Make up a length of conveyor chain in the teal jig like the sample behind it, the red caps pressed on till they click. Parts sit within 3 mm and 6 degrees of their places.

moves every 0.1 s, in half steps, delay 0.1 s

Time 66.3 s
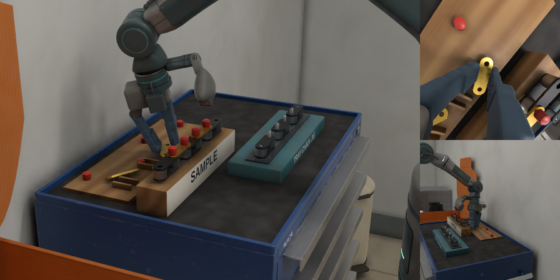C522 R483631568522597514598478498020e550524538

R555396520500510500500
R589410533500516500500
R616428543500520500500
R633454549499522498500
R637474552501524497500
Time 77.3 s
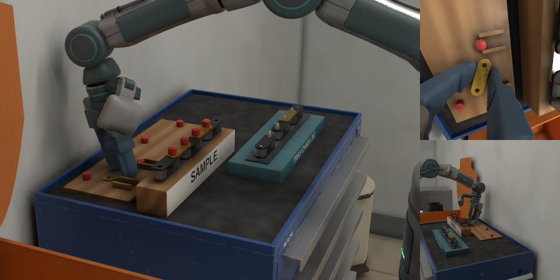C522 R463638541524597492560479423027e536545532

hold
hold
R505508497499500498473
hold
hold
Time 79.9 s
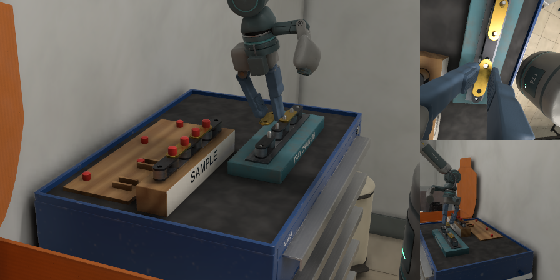C522 R537621570524597505589480460020e586496537

R507506501
R503500498
hold
R502498499
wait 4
R501498497
hold
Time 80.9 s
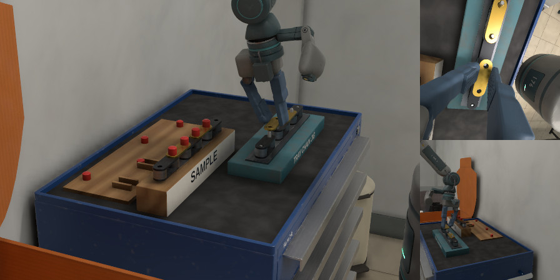C522 R538622570524597505590480460020e586496537

hold
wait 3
R502498499497500499500
R503502501
R503504501
R502506499
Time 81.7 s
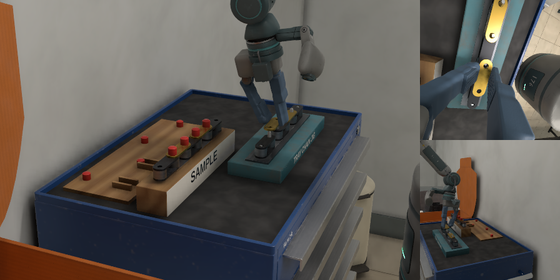C522 R538622570525597504589479461020e585497537

R502506499
R502506499
R502506499
R502506499
R502508499
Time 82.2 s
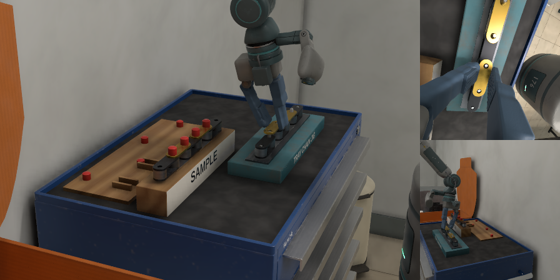C522 R538625570525597504589479461020e584497538

R502506499
R502506499
hold
hold
hold
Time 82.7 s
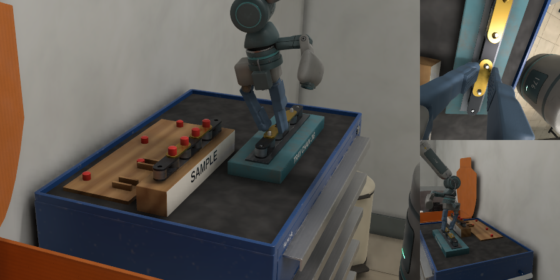C522 R538626570525597504589479461020e583498538

R503498498500500500510
R503498498500500500508
hold
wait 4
R502488499501500502496
R500476500
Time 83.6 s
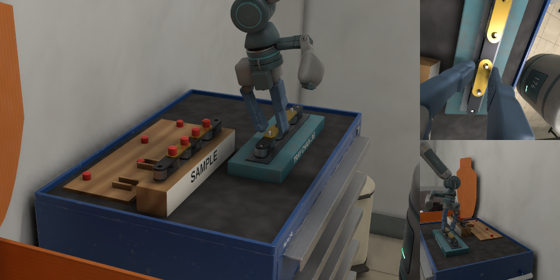C522 R538626570525597504589479461025e584498538

R484458512498500501500
R461448529
R431452552496500500500
R409468567495500503500
R396484576493500504500
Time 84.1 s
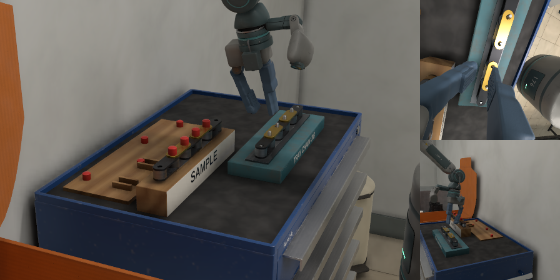C522 R528616577524597502590479461024e580500542

R394496580493500504500
R394506580493500504500
R394518580494500506500
R400540575494500506500
R411560566494500506500
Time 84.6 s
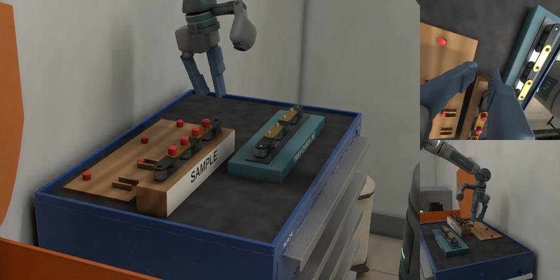C522 R501617597521598495590478462024e561521557

R430566551
R449556536497500504500
R471534518
R489518509
hold
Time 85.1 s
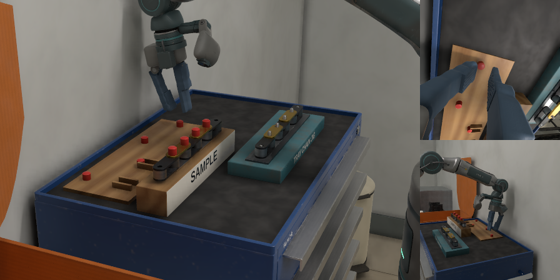C522 R487630608520598492590478463024e552540565

R501502497
hold
R501498497
hold
hold
hold
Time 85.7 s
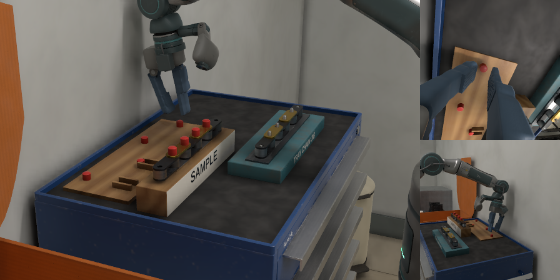C522 R486631608519598492591479463024e551540565

hold
hold
R503496496
hold
hold
R503498496
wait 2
R503500496
R504506495
R504518495
R504528495
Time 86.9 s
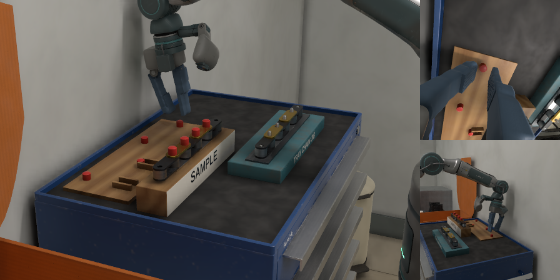C522 R487632608519598492591479463024e551540565

R503530496
R503524498
R503514498
R503506498
R501500497
